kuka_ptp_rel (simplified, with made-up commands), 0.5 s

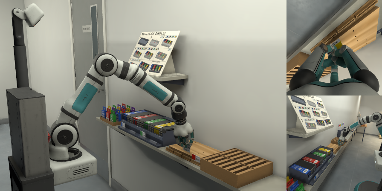R joints 17 27 100 18 38 -29, 661 -129 75, 32 10 -94, 95 -3 32, 2, tips 0 -2 143, -14 4 118, 6 11 148, -6 11 148, 20 7 92. Torso joints 559. Base. Camera -347 -1274 637, 54 82 -19, 84 -55 -2

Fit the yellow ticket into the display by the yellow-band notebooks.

PTP_REL {A1 -14.80, A2 -6.80, A3 7.50, A4 -14.51, A5 -2.49, A6 25.65}
GRIP(0.0)
